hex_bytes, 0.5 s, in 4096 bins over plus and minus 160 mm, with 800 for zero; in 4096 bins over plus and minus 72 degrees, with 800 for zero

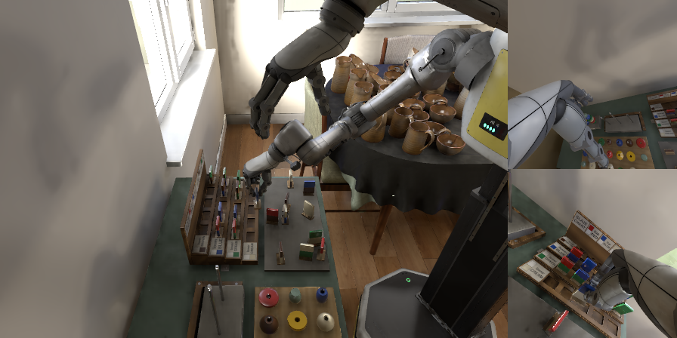R -16 750 787, -3 100 -1, -100 -3 -5, 0, tips 17 40 134, 18 59 135, 7 48 69, -11 45 61. L 53 290 489, 0 100 0, 91 0 41, 104, tips 9 10 133, 25 -112 135, 6 -113 135, -11 -113 131. Base. Camera 888, -2 64 77, 100 3 0

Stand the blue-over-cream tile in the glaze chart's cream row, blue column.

8BB8DEA638027F9864FE78008008008008008008008097F48008008008028087FC800800800000800800800800800800800800800800800800800800800
